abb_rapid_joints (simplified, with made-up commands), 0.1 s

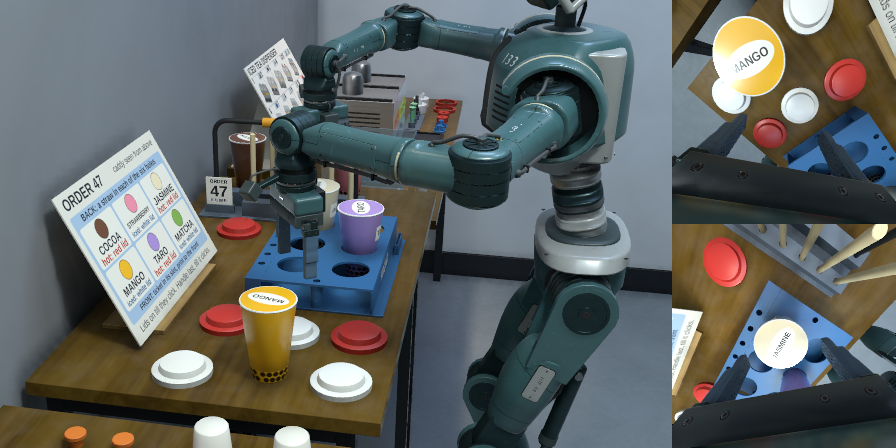R joints 98 11 -98 81 -81 85 -67, 484 -1 185, 0 0 -100, -70 -71 0, 99. L joints 79 73 -78 98 -93 93 -121, 435 419 165, -1 1 -100, 58 -82 -1, 99. Torso joints 455. Base. Camera 136 1721 769, 16 -91 -38, -98 -18 1
T_ROB_R: MoveAbsJ [97.6,11.5,-98.3,80.6,-81.4,84.7,-67.2], v10, fine, tool0;
T_ROB_R: g_MoveTo 98.9;
T_ROB_L: MoveAbsJ [79.4,73.5,-78.4,97.7,-92.9,92.7,-120.8], v10, fine, tool0;
T_ROB_L: g_MoveTo 99.0;
Set_torso [455.2];
Set_base [0.0,0.0,0.0];

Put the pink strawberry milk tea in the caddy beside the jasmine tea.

T_ROB_R: MoveAbsJ [101.2,17.2,-96.1,84.4,-79.0,88.4,-70.0], v300, fine, tool0;
T_ROB_L: MoveAbsJ [79.5,73.4,-78.4,97.8,-92.9,92.8,-120.8], v10, fine, tool0;
Set_base [-0.1,-0.1,0.0];
